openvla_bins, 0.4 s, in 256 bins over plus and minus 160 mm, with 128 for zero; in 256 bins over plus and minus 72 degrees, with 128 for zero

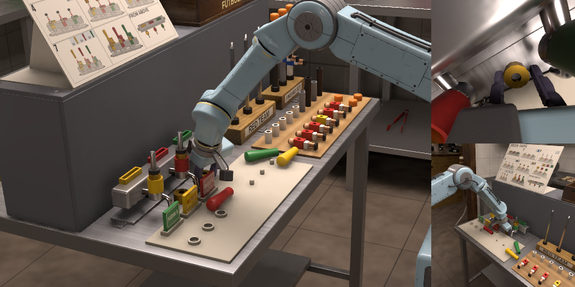R -39 82 1663, -20 78 60, 70 -31 64, 42. Base. Camera 741, -4 -92 -39

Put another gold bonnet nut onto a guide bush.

128 128 129 128 128 128 99 128 128 128
